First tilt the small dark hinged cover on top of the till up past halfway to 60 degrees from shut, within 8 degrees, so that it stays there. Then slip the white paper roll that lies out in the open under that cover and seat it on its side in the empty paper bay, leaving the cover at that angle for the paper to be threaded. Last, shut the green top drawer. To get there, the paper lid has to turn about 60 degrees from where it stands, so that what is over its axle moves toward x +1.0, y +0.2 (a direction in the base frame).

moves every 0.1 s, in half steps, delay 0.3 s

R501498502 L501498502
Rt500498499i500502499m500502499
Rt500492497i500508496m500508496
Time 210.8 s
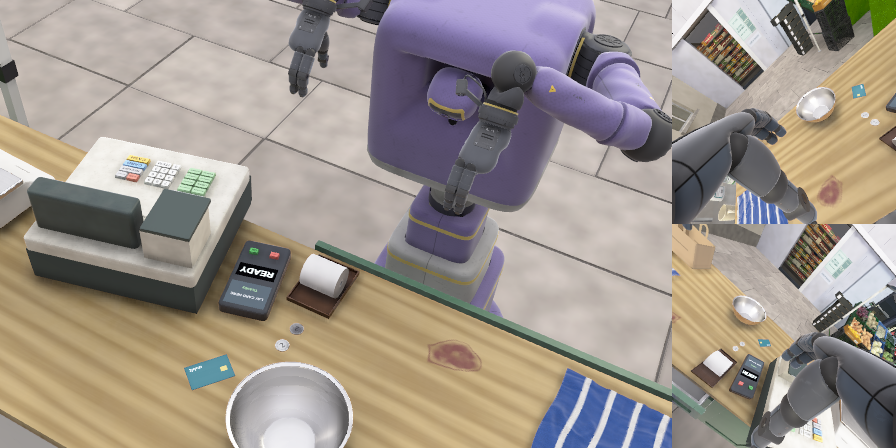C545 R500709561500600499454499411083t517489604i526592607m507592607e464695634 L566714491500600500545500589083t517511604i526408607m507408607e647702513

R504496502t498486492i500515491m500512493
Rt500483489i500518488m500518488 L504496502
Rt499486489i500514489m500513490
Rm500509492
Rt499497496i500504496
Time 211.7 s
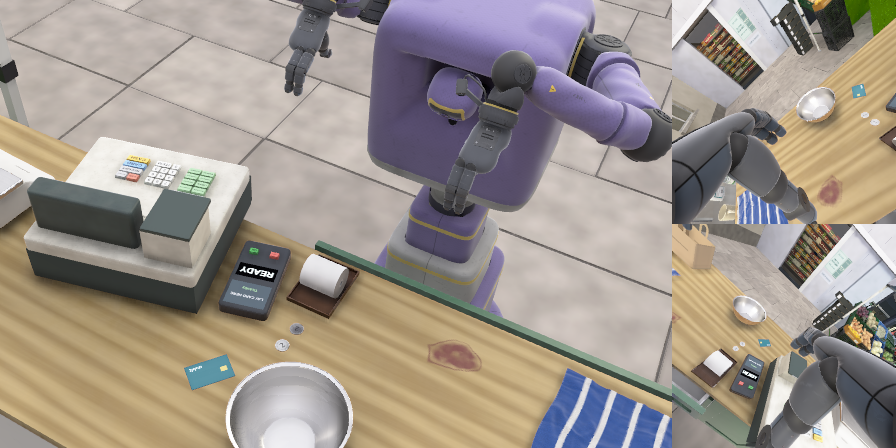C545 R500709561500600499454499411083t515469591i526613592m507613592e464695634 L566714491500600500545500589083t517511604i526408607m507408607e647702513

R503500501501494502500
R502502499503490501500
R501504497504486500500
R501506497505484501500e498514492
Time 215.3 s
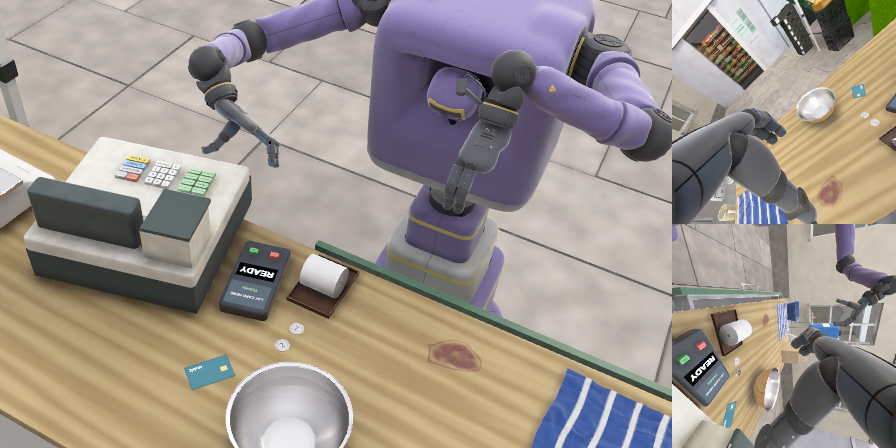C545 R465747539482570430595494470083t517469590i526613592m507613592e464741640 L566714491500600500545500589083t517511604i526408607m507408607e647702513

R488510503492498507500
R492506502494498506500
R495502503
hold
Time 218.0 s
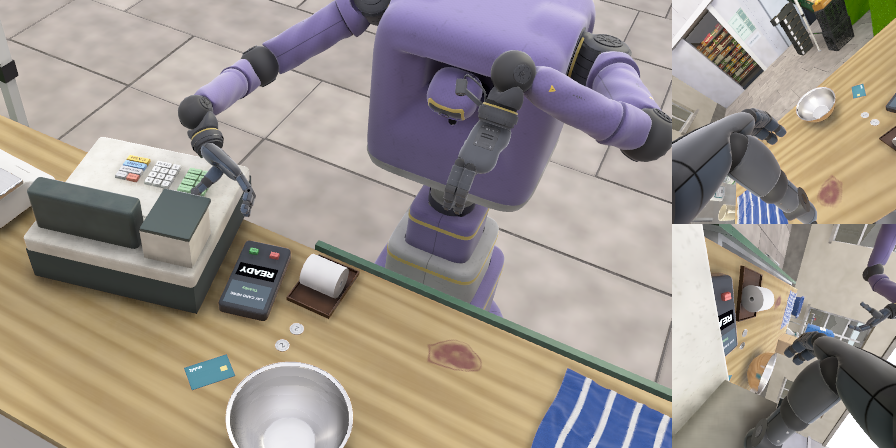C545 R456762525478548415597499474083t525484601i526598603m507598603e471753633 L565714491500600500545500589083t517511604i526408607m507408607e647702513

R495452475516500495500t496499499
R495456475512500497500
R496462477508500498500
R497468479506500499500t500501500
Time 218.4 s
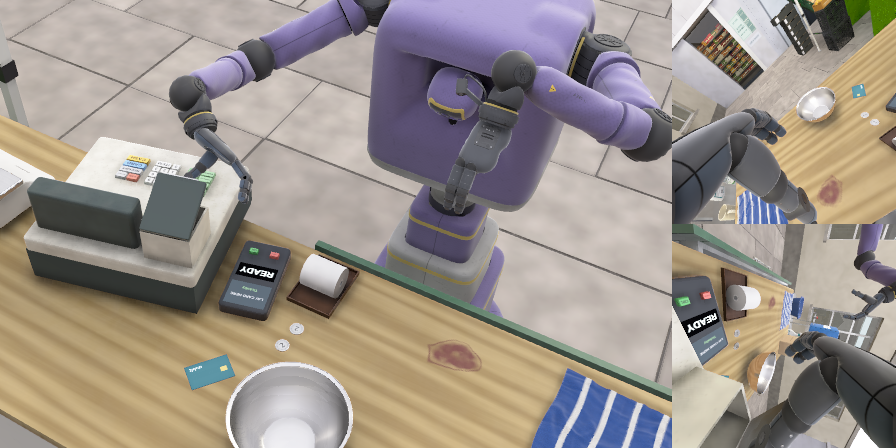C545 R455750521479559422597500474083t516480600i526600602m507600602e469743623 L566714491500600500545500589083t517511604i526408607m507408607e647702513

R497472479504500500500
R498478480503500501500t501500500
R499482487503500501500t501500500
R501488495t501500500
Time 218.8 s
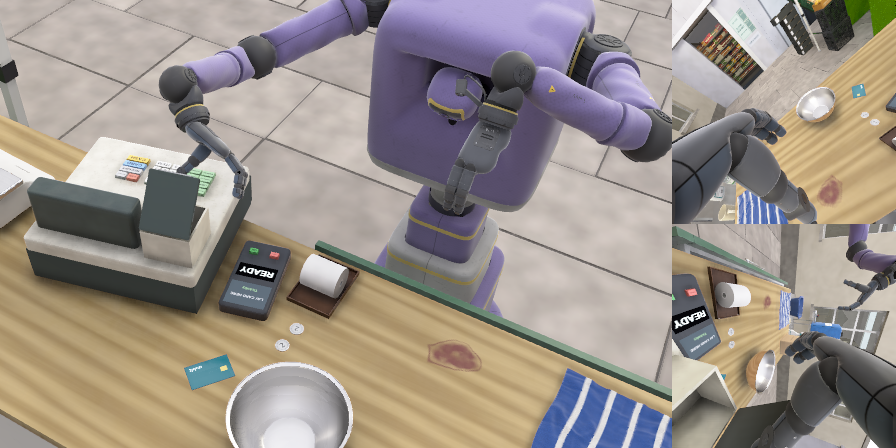C545 R453742516480565427596500474083t515480599i526600602m507600602e471734613 L565715491500600500545500589083t517511604i526408607m507408607e647702513

R503494501500500500500
hold
hold
R505498513t500500501
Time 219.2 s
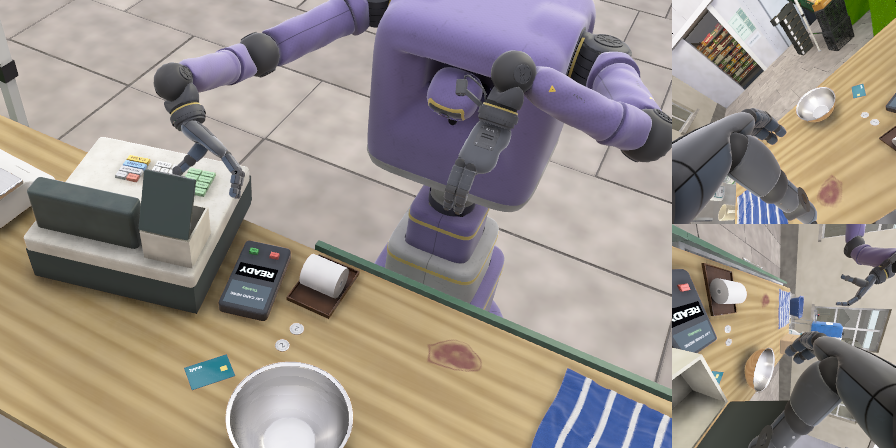C545 R453739512480567428596500474083t517481599i526600602m507600602e472729608 L566714491500600500545500589083t517511604i526408607m507408607e647702513

R511498526
R526502545502502499500
R544508555503502498500e475534565
R571522542506504499500
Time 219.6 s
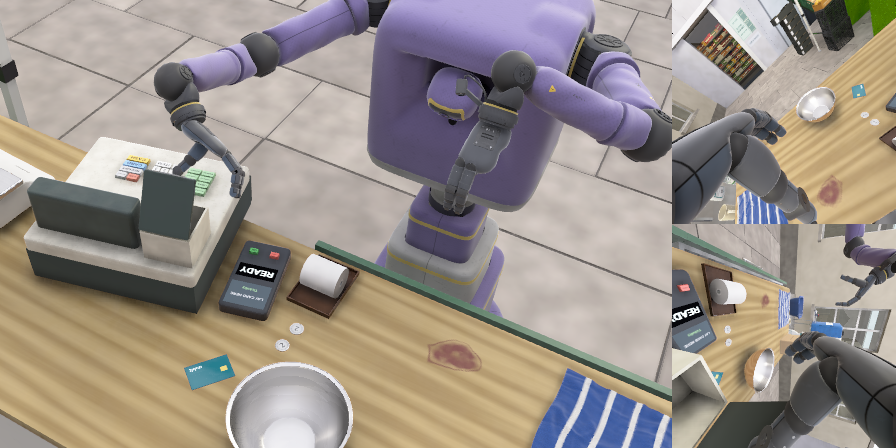C545 R453739514480567428596500474083t517480600i526600602m507600602e471731610 L566714491500600500545500589083t517511604i526408607m507408607e647702513

R593532520510508497500
R604540504511508496500
R603542498512508493500
R600548497512508493500
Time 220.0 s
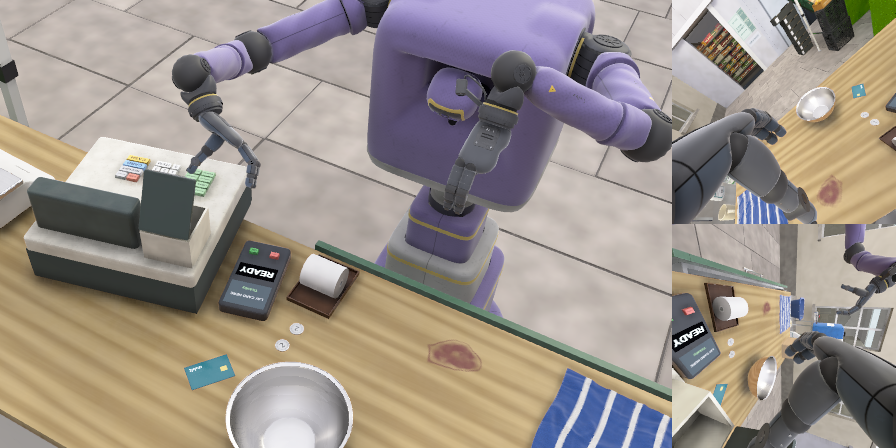C545 R462742522479569431596500472083t517481600i526600602m507600602e467737621 L566714491500600500545500589083t517511604i526408607m507408607e647702513

R594554499511510496500
R590562499513510495500
R585566499513510495500
R581574499513510495500
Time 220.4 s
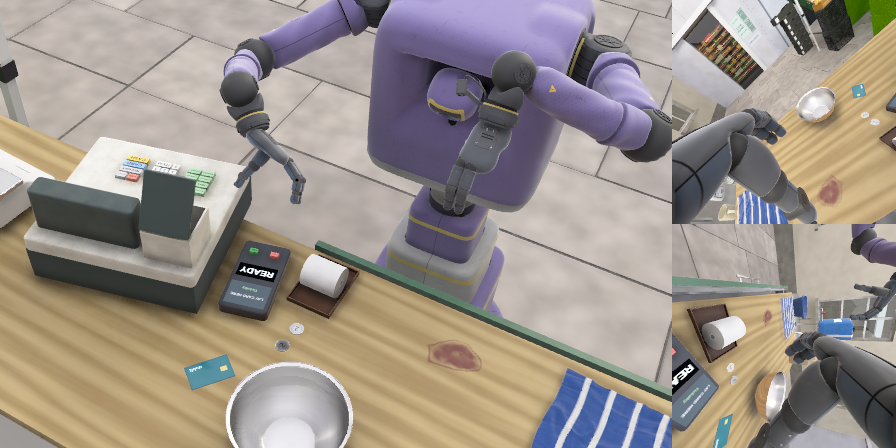C545 R483752522478576438594499465083t517481600i526600602m507600602e469743623 L566714491500600500545500589083t517511604i526408607m507408607e647702513

R574576501513510495500
R563570501511508496500
R556560500510506497500
R539542500507506496500
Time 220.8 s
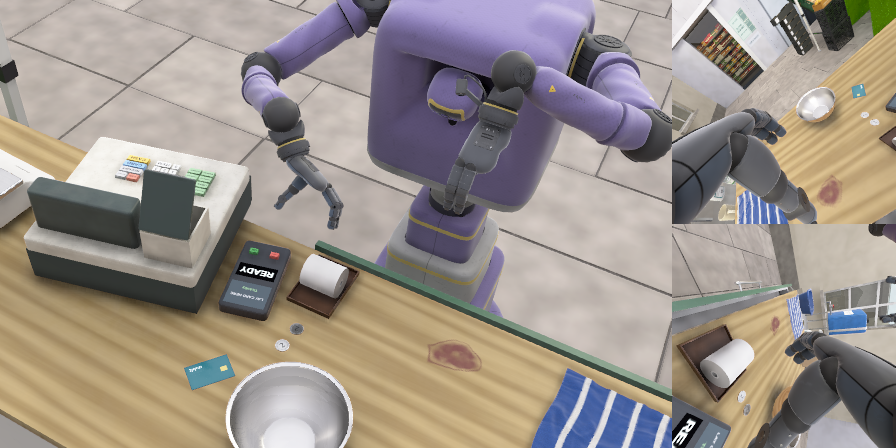C545 R501768522476582448591500458083t517481600i526600602m507600602e474751620 L566714491500600500545500589083t517511604i526408607m507408607e647702513

R523524500
R511510503
hold
hold
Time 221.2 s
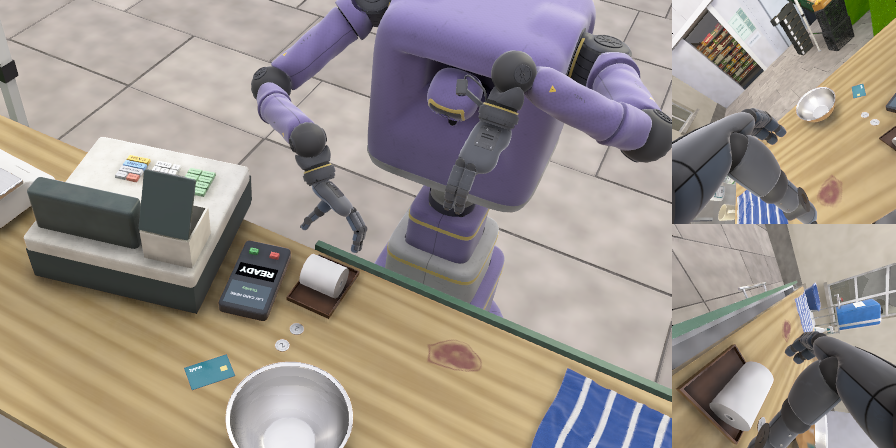C545 R513781521476586456588500453083t517481600i526600602m507600602e479757618 L566714491500600500545500589083t517511604i526408607m507408607e647702513

hold
hold
hold
R498498501
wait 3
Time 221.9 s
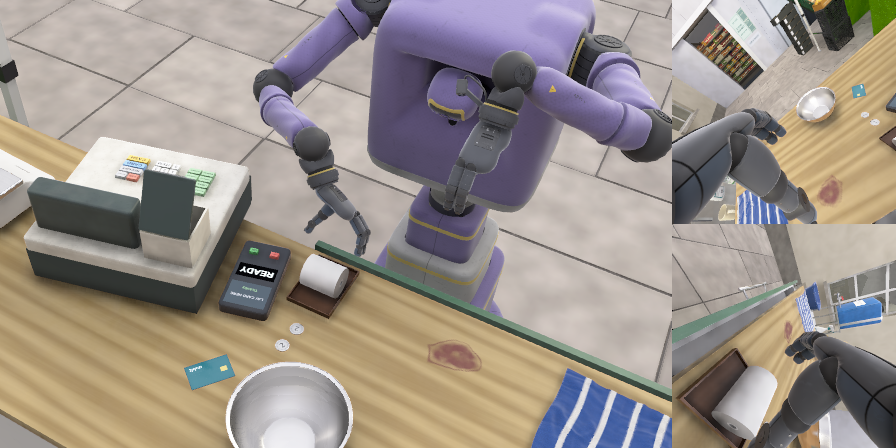C545 R514783522476586456588500452083t517481600i526600602m507600602e479758618 L566714491500600500545500589083t517511604i526408607m507408607e647702513

R498506497
R495520491t500504502i500496503m500496503
R491536484t500510503i500496501m500498500
R489546477t500504502i500497502m500497502
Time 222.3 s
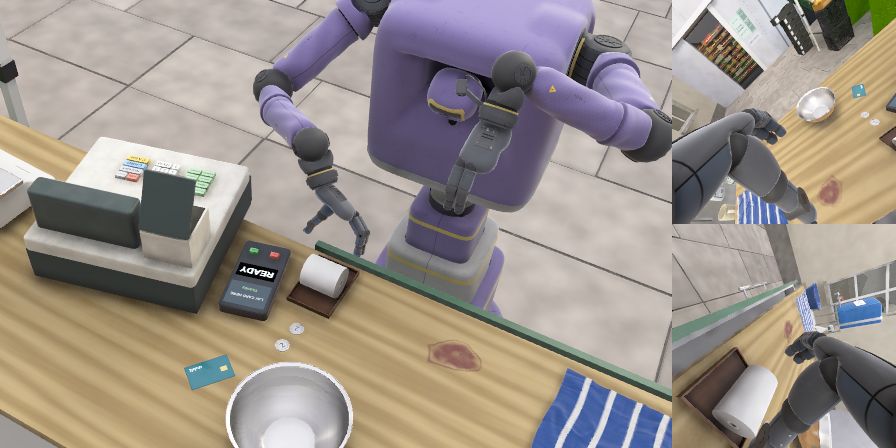C545 R514783521476586456588500452083t517481600i526600602m507600602e479758618 L566714491500600500545500589083t517511604i526408607m507408607e647702513

R491540480
R493526488i500499501m500499501
R498510497
hold
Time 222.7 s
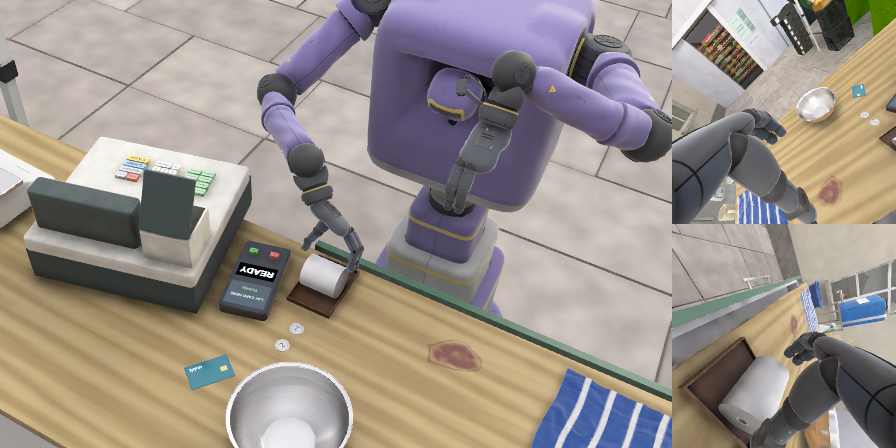C545 R511792517476587456588500452083t517486603i526597604m507597604e482760616 L566714491500600500545500589083t517511604i526408607m507408607e647702513

R501498502
hold
Rt500505502i500494502m500494502
Rt500513503i500488502m500488502
hold
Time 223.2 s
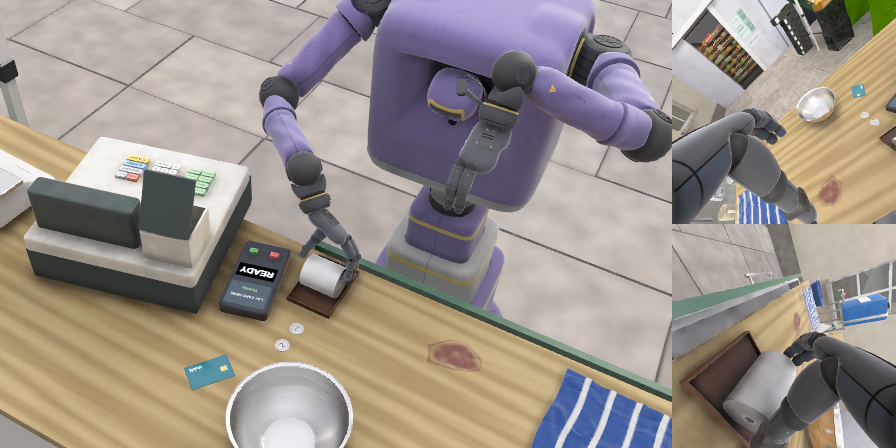C545 R511794516476586456588500452083t517485602i526596604m507596604e483761615 L566714491500600500545500589083t517511604i526408607m507408607e647702513

hold
Rt500496499i500498501m500499501
Rt500501500i500493501m500496501
Rt500511502i500488501m500494501
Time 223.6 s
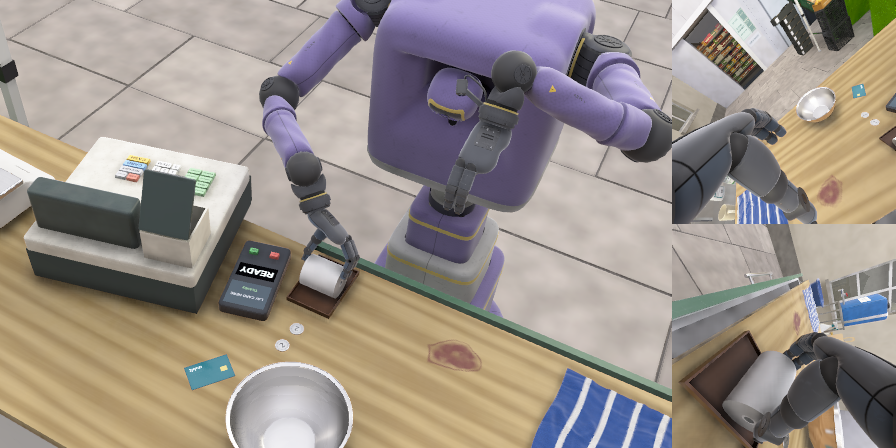C545 R511794516476587456588500452077t517494605i526587606m507587606e483761615 L566714491500600500545500589083t517511604i526408607m507408607e647702513

Rt500519503i500485501m500492501
R501496502i500487500
R501486502t500524503i500481498m500488499
R501474502t500523503
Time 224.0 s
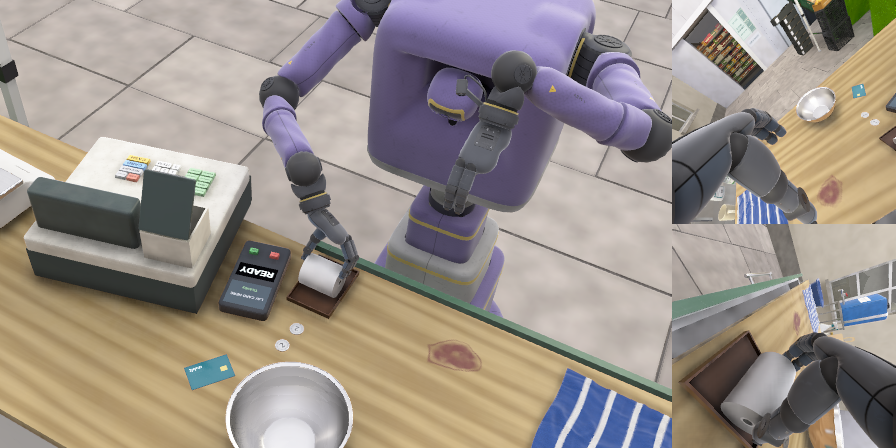C545 R511794516476586456588500452076t517493605i526584607m507584607e483761615 L566714491500600500545500589083t517511604i526408607m507408607e647702513

R499452503
R495434507t500523503i500483499
R485422518497498502500
R475422528493496504500
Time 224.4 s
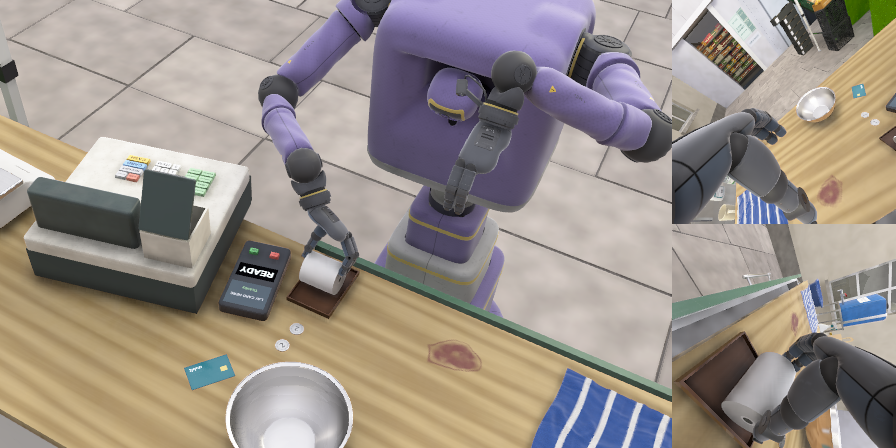C545 R511791516476587456588500452073t517494605i526582607m507582607e483760615 L566714491500600500545500589083t517511604i526408607m507408607e647702513

R461424544489494504500
R451430554487492505500
R442434559485492506500
R438438557484492505500
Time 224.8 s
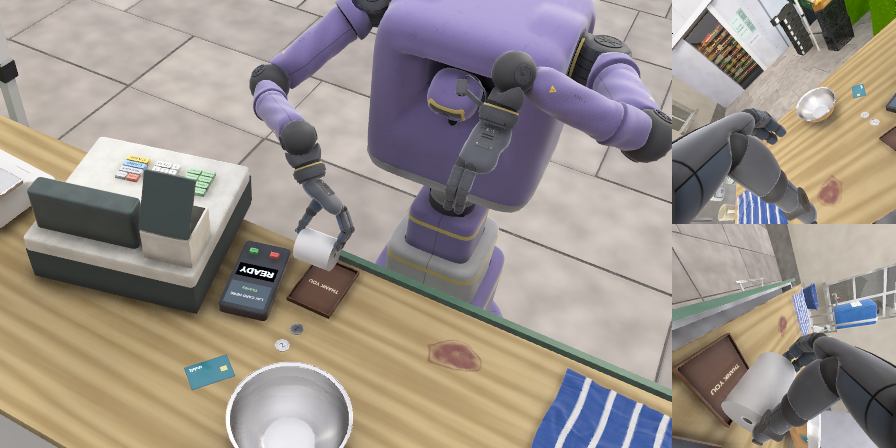C545 R506775520475584452589500454074t517493605i526582607m507582607e478755617 L566714491500600500545500589083t517511604i526408607m507408607e647702513

R435440552484492505500
R429442546483492507500
R424448540485492506500
R416452535485492506500
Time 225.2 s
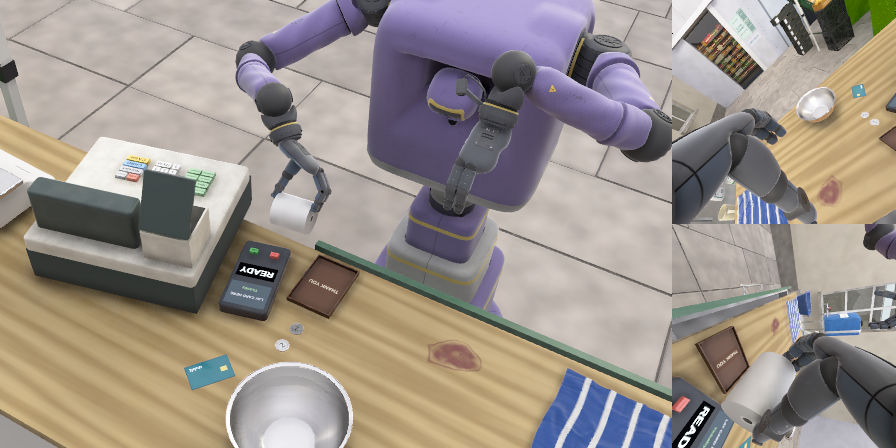C545 R493761532476577441592498460074t517493605i526582607m507582607e469749631 L566714491500600500545500589083t517511604i526408607m507408607e647702513

R411458526485492506500
R408462521487492505500e492480518
R405464516487492505500
R405466511486494508500
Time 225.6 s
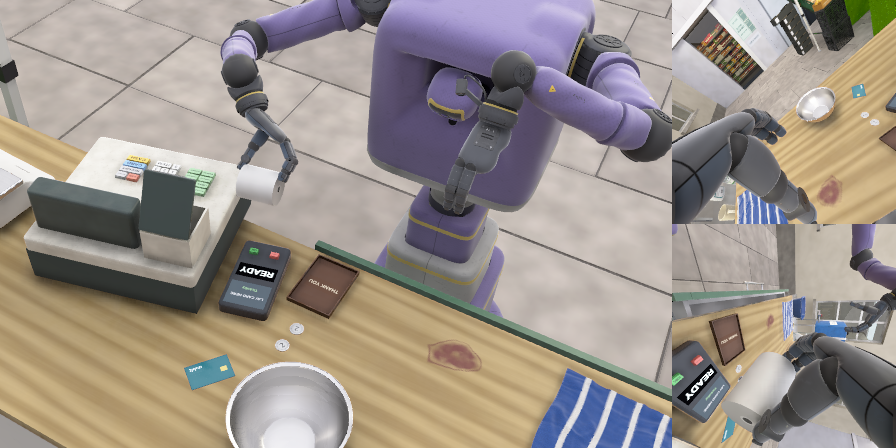C545 R476750540476569431594499466074t517493605i526582607m507582607e464743643 L566714491500600500545500589083t517511604i526408607m507408607e647702513

R411472503488494507500
R415474494489494504500
R434486474490496503500
R456496456
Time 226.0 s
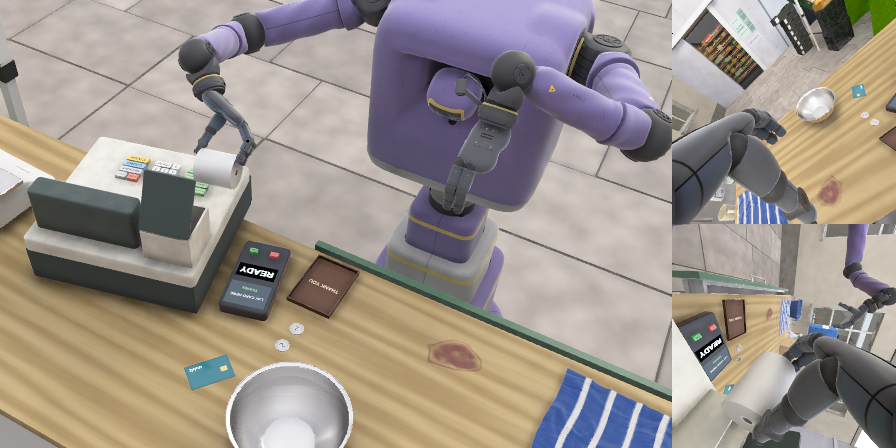C545 R455743542477561424596499471074t517493605i526582607m507582607e463740646 L565714491500600500545500589083t517511604i526408607m507408607e647702513

R479502459499500503500
R494500474
R501498490
hold
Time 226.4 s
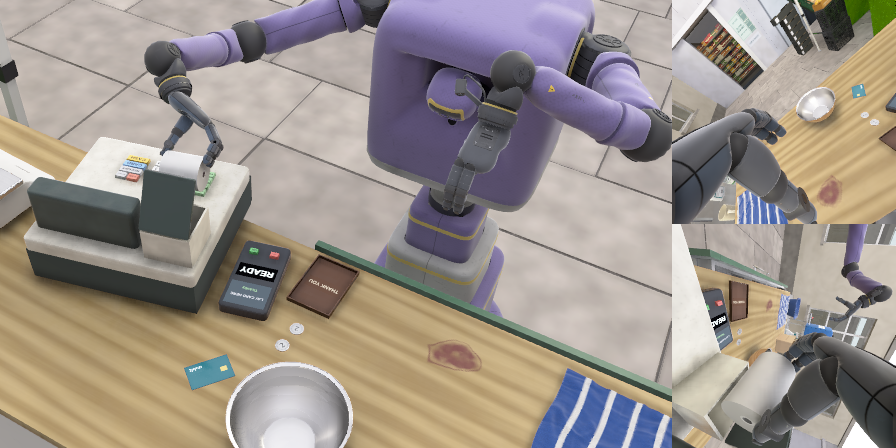C545 R441741535479556420597499474074t517493605i526582607m507582607e464738634 L565714491500600500545500589083t517511604i526408607m507408607e647702513

hold
hold
hold
hold
Rt499523503i500484499m500490500
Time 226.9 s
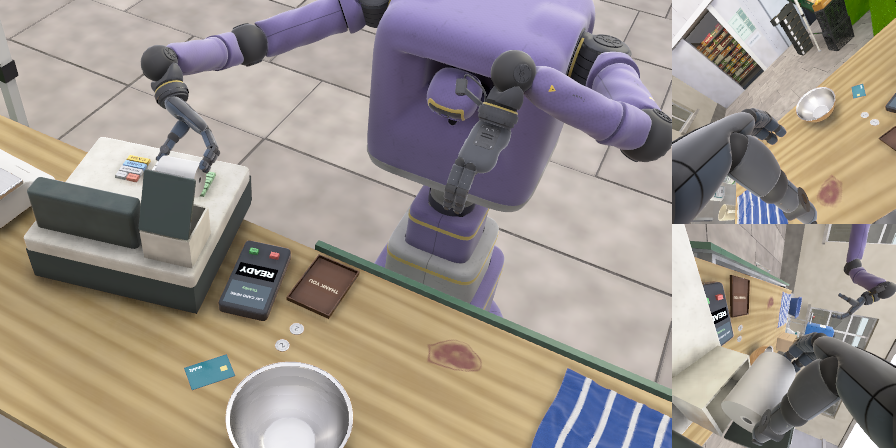C545 R441742533478556420596500474074t517493605i526582607m507582607e465737630 L566714491500600500545500589083t517511604i526408607m507408607e647702513

R505496501
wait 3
R502500496
R500504488
R499510478
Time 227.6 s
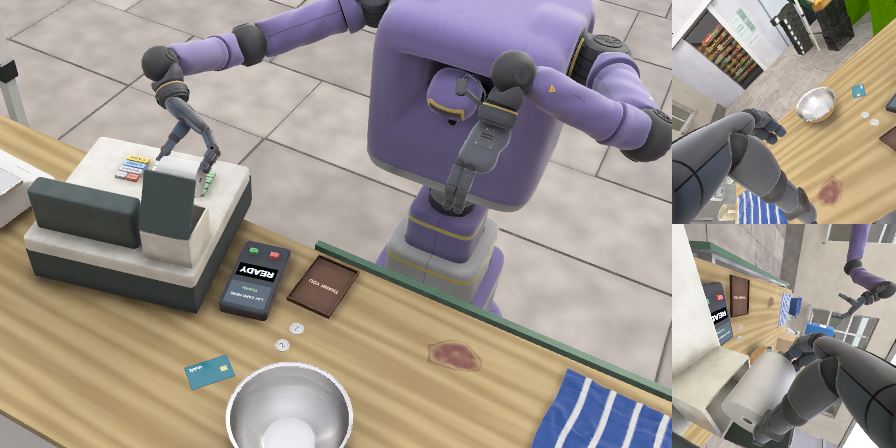C545 R441742533478556420596500474074t517493605i526582607m507582607e465737630 L565714491500600500545500589083t517511604i526408607m507408607e647702513

R496514470499500503500
R496520470
R497522474
R497524479
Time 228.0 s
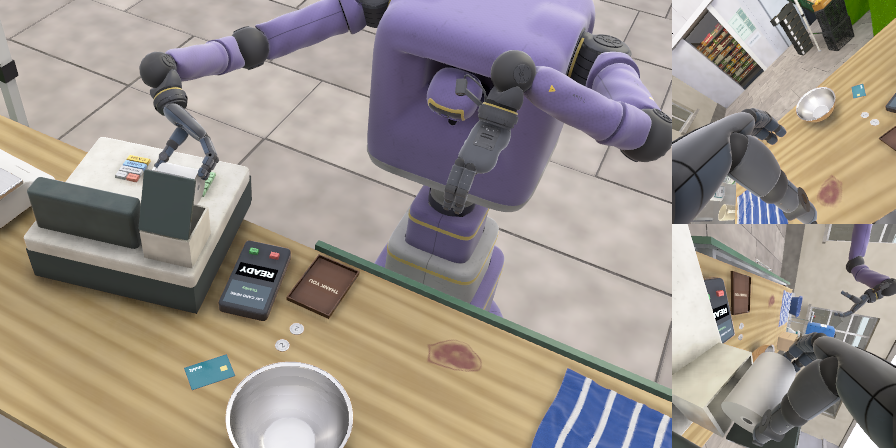C545 R440744529478556420597500474074t517493605i526582607m507582607e466737627 L565714491500600500545500589083t517511604i526408607m507408607e647702513

R500524484
R500524488
R500522493
R502520496
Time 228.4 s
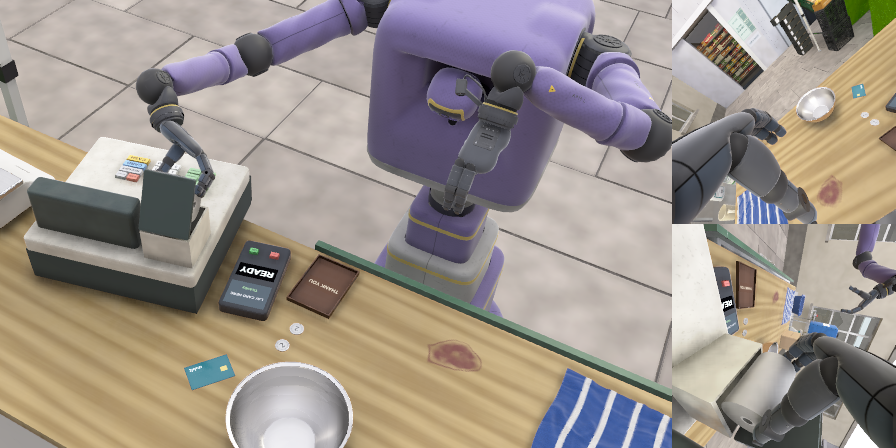C545 R439750523478556420597501474074t517493605i526582607m507582607e468737620 L565714491500600500545500589083t517511604i526408607m507408607e647702513

R503518501
R501512502
R502510503
R504504502
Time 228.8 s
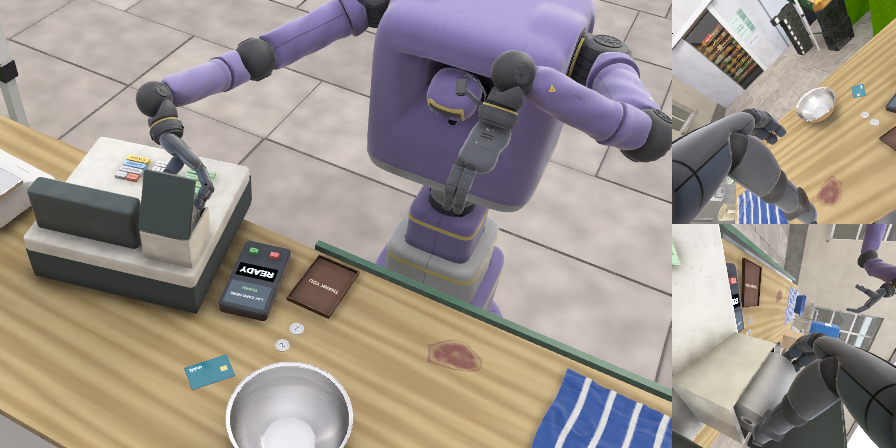C545 R438755521478556420597501474074t517493605i526582607m507582607e470738617 L566714491500600500545500589083t517511604i526408607m507408607e647702513

Rt500517503i500488500m500493500
Rt500506501i500496500m500498500
Rt500499500i500501500m500501500
Rt500497499i500503500m500503500
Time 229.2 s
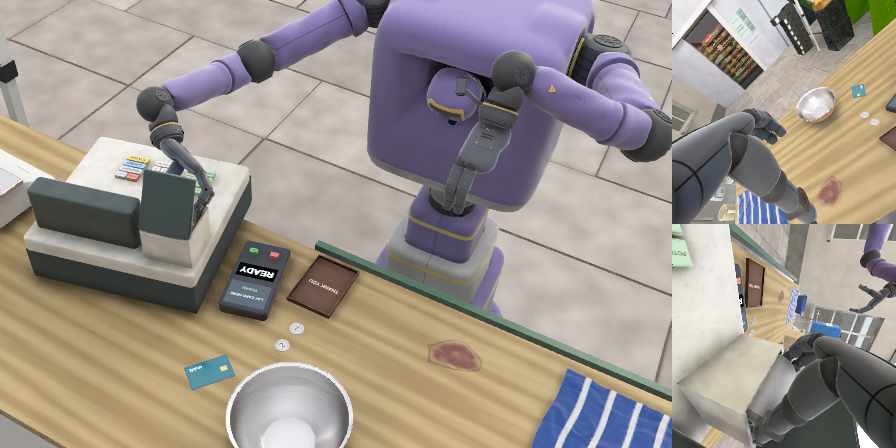C545 R438758521478556420596501474074t517493605i526582607m507582607e470739617 L566714491500600500545500589083t517511604i526408607m507408607e647702513

Rt500496499i500505500m500505500
Rt500495498i500510500m500510500
Rt500497499m500508500
Rt500501500i500505500m500505500
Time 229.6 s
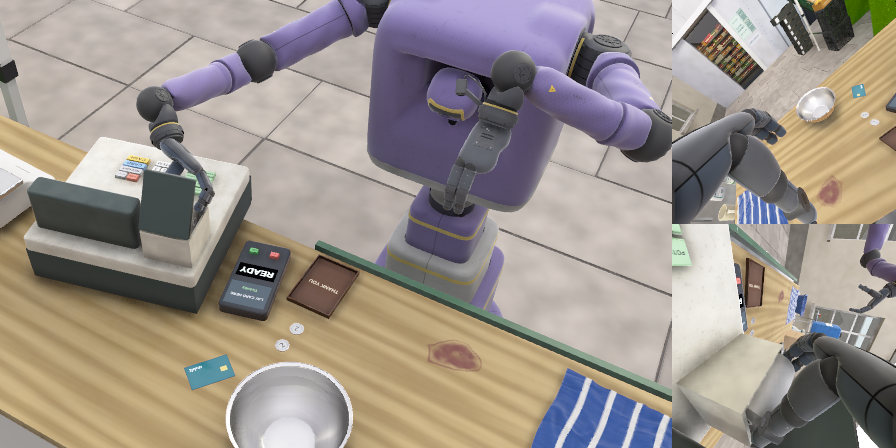C545 R438757521478556420596501474080t517490604i526585606m507585606e470739616 L566714491500600500545500589083t517511604i526408607m507408607e647702513

Rt500502501
hold
hold
hold
R506492510
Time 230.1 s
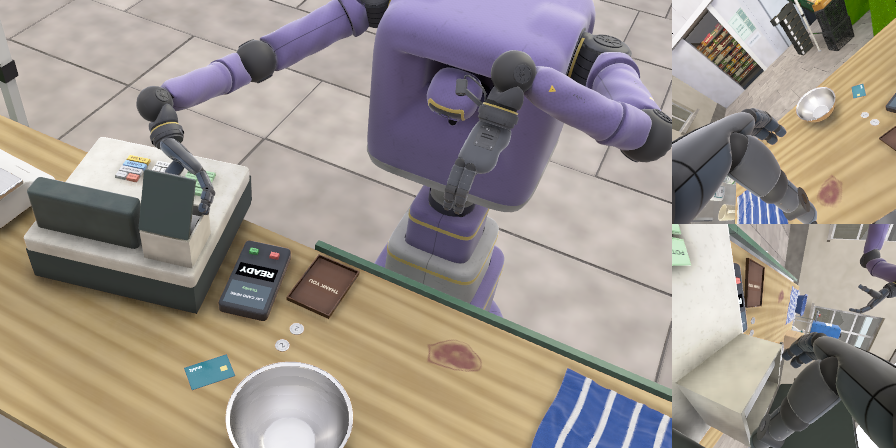C545 R438757521478556420596501474083t517488604i526593607m507593607e470739616 L566714491500600500545500589083t517511604i526408607m507408607e647702513

R509486523
R512476541e483506547
R517468557
R522458573
R527454579
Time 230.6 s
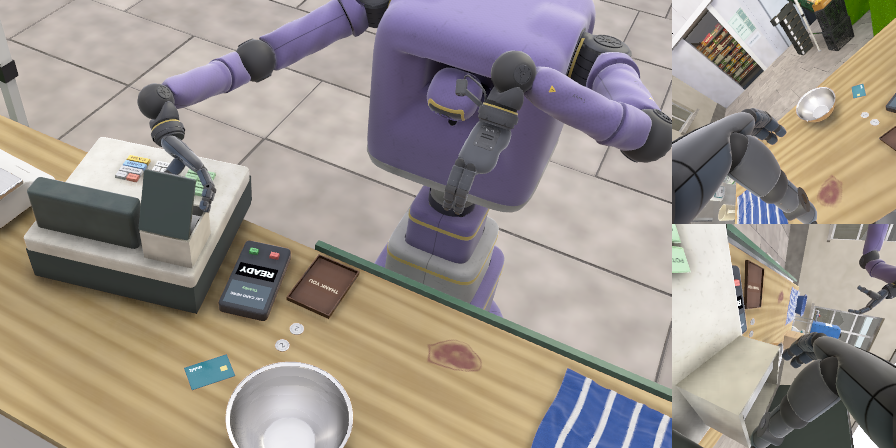C545 R439756523478556420596501474083t517489604i526593607m507593607e469740619 L566714491500600500545500589083t517511604i526408607m507408607e647702513

R536456581
R550468575503500501500
R573494550504500500500e495492570
R591522521505498501500e500498548
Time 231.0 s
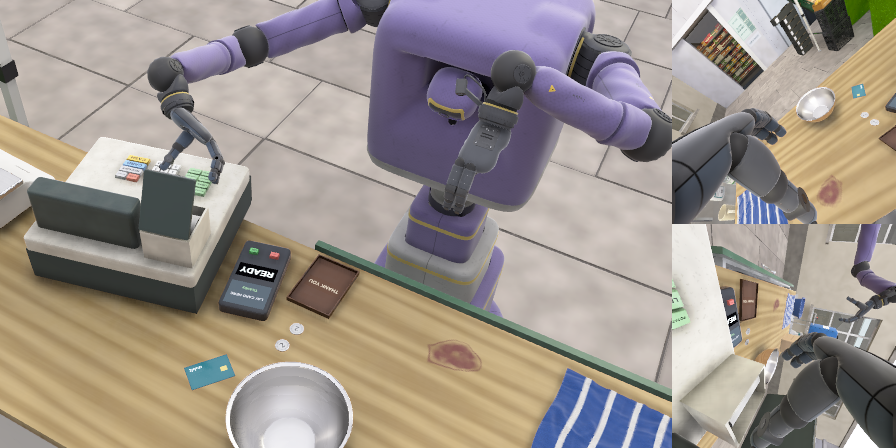C545 R443749537477556420596501473083t517489604i526593607m507593607e465741637 L566714491500600500545500589083t517511604i526408607m507408607e647702513

R598540506505498501500
R597544499505500501500
R597544499505500501500
R597544499505498501500
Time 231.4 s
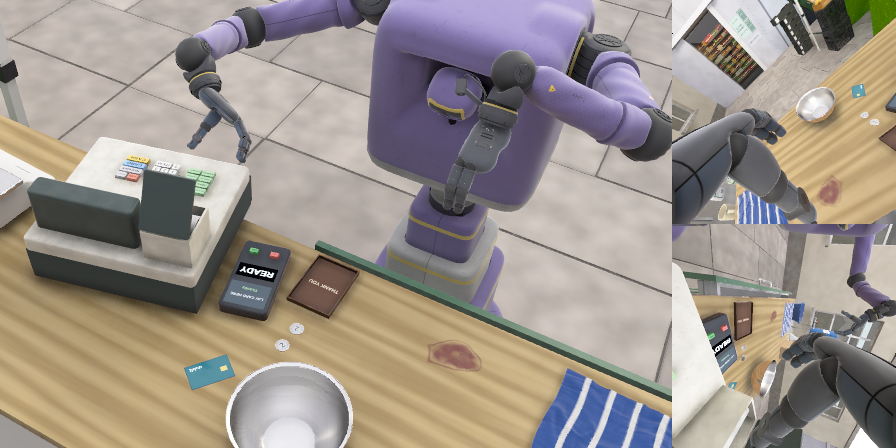C545 R457748548477558422596503473083t517489604i526593607m507593607e464740654 L566714491500600500545500589083t517511604i526408607m507408607e647702513

R596544498505498501500
R596544498506500503500
R597544499506500503500
R597544499505500501500
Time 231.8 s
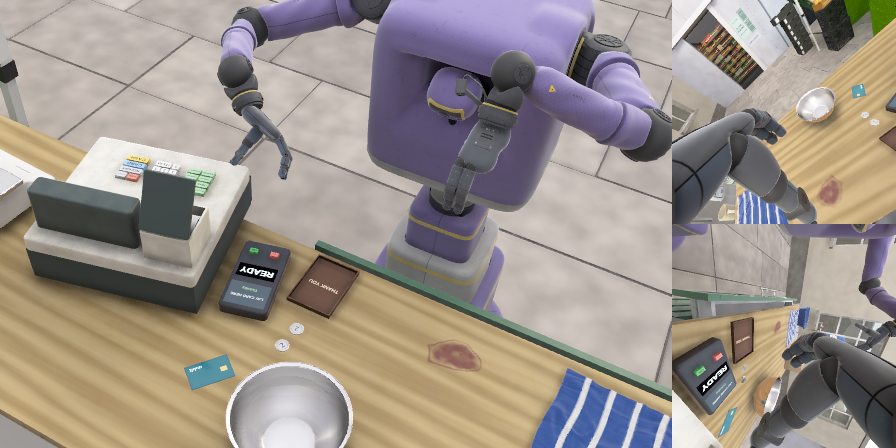C545 R477758548476561424596505474083t517489604i526593607m507593607e465743657 L565714491500600500545500589083t517511604i526408607m507408607e647702513

R594544499505500501500
R594544499505500501500
R594544499506500503500
R596544498506500503500
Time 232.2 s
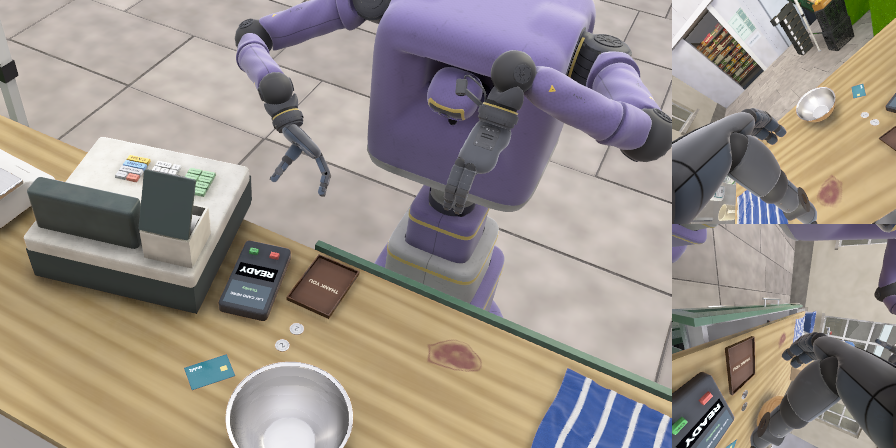C545 R498769547475564427596508474083t517489604i526593607m507593607e467749653 L566714491500600500545500589083t517511604i526408607m507408607e647702513

R596544498505500501500
R595544500505500501500
R595544500505500504500
R594544499505500504500
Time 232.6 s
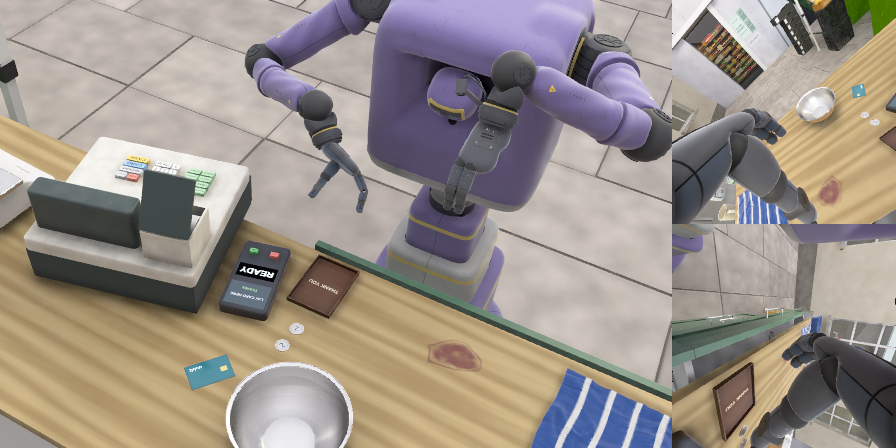C545 R521780546474567431596511474083t517489604i526593607m507593607e476764642 L566714491500600500545500589083t517511604i526408607m507408607e647702513

R593546497505500501500
R591550498507500500500
R585556495506500503500
R578566491506498503500
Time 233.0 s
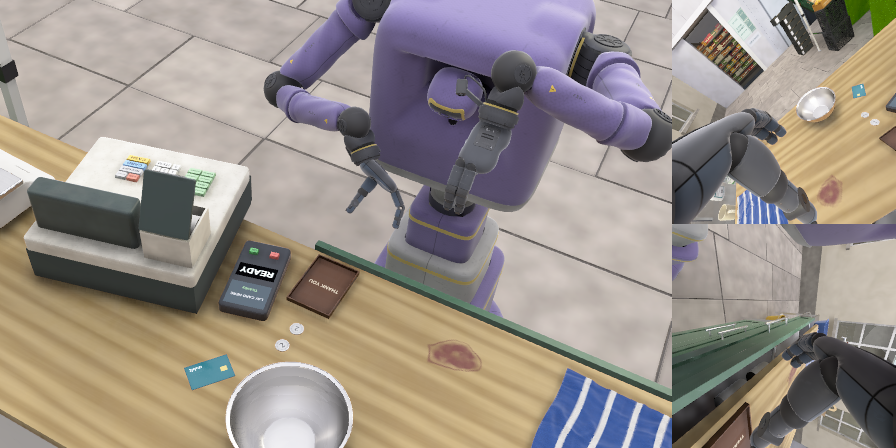C545 R538789546472569433596514475083t517489604i526593607m507593607e486773636 L566714491500600500545500589083t517511604i526408607m507408607e647702513

R566576487508498502500
R557582483511500503500
R546586480509500504500
R537586476509500504500
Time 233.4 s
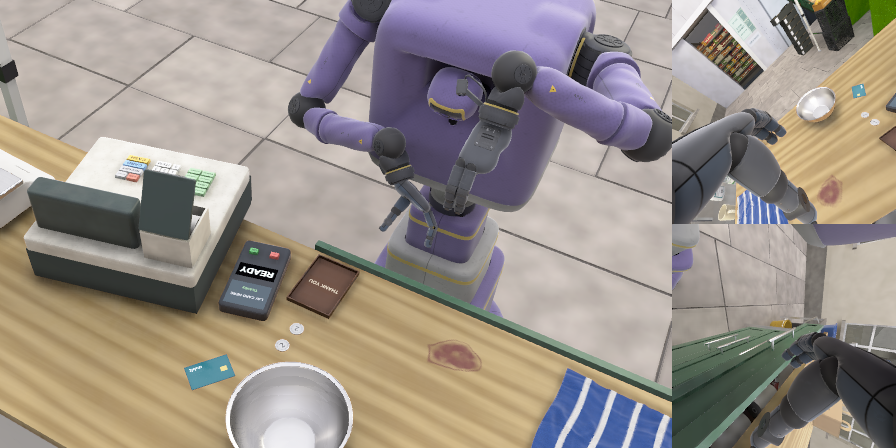C545 R557802544471572437596517476083t517489604i526593607m507593607e501782629 L566714491500600500545500589083t517511604i526408607m507408607e647702513

R521576472506500503500
R505560469504500500500
R497540474
R492520482500500500500
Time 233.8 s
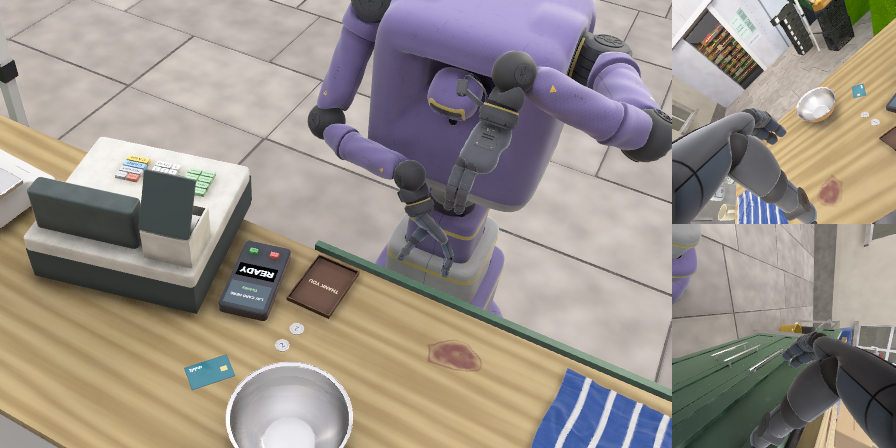C545 R567822540469576442595521477083t517489604i526593607m507593607e512786624 L566714491500600500545500589083t517511604i526408607m507408607e647702513

R493506492
hold
hold
hold
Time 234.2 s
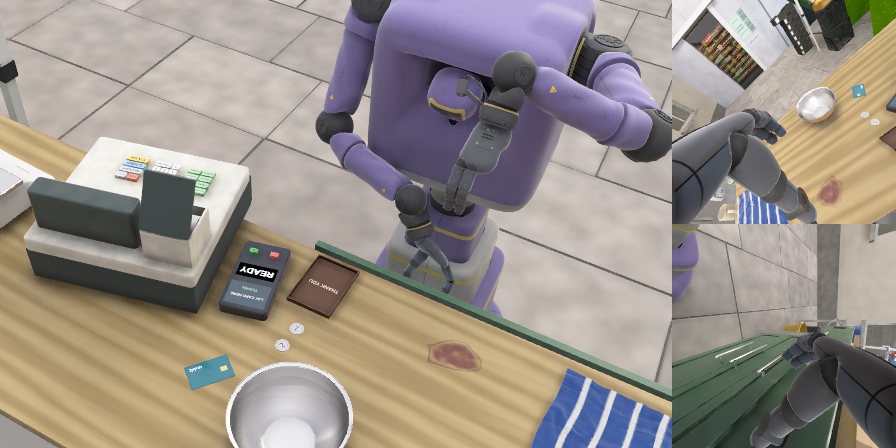C545 R567832533469577444595522477083t517489604i526593607m507593607e516785620 L566714490500600500545500589083t517511604i526408607m507408607e647702513

hold
hold
R498498501
hold
R499498503
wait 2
R495498496
R491498489
R488498479
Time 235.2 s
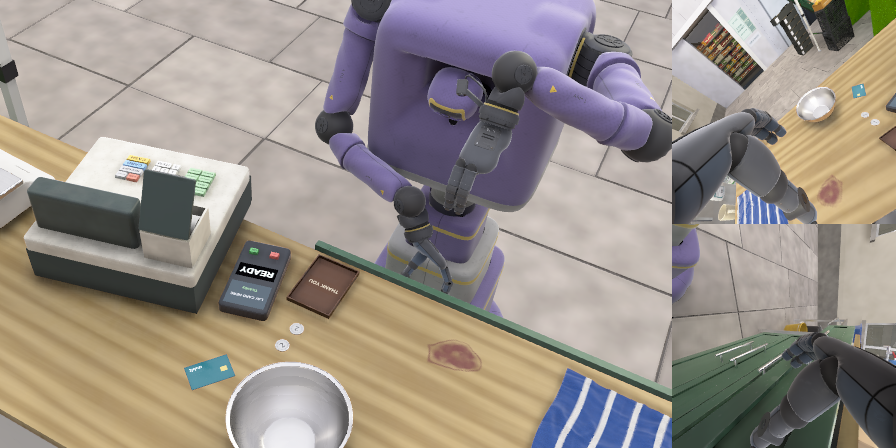C545 R567832533469577444595522477083t517489604i526593607m507593607e516785620 L566714491500600500545500589083t517511604i526408607m507408607e647702513

R486498471
R482498464
R475498461t497500500
R475498461
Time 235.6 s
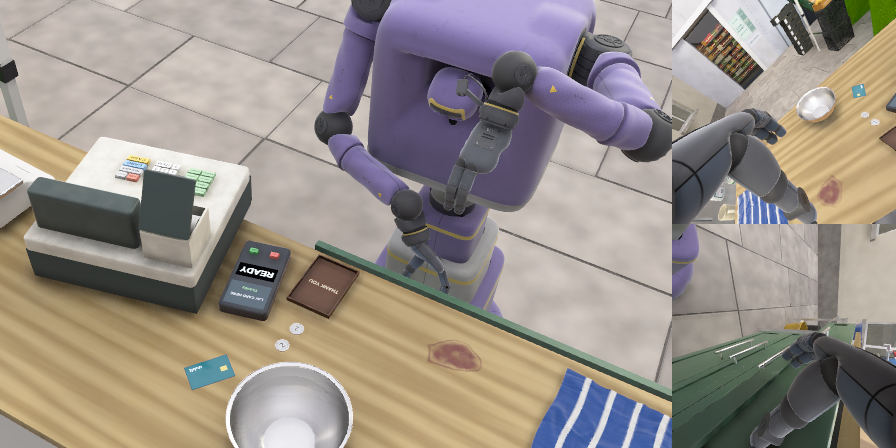C545 R565832530469577444595522477083t519488604i526593607m507593607e515784618 L566714491500600500545500589083t517511604i526408607m507408607e647702513

R479498464t497500500
R482496469t497500500
R485496474t498500500
R489498481t501500500
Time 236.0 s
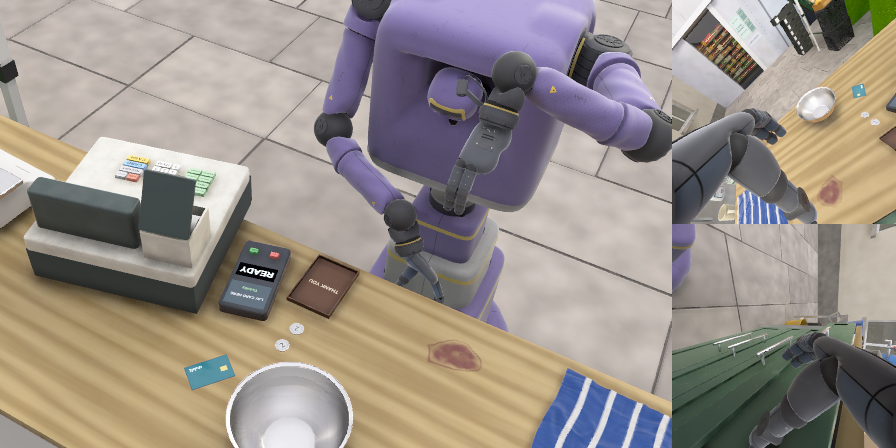C545 R560832521469577444595522477083t518489604i526593607m507593607e515781612 L566715490500600500545500589083t517511604i526408607m507408607e647702513

R491498484t501500500
R493498488
R493496488
R494496490
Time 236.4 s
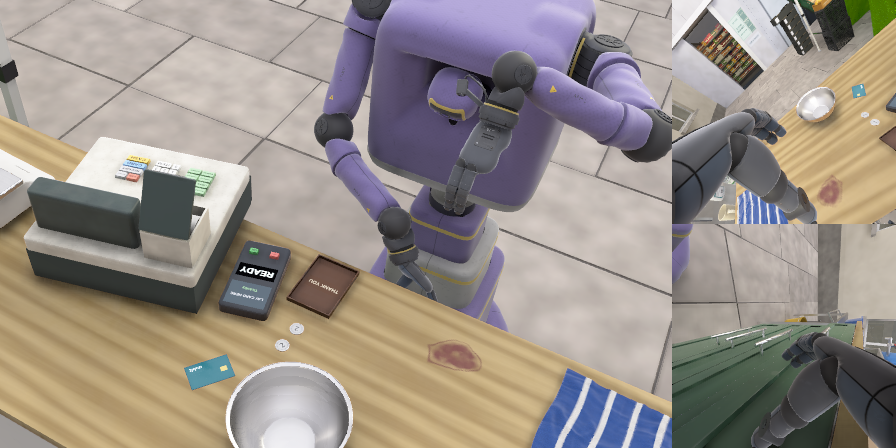C545 R557832516469577444595522477083t516489604i526593607m507593607e515778607 L566714491500600500545500589083t517511604i526408607m507408607e647702513

R495498491
R496498498
hold
R496498500t498500500
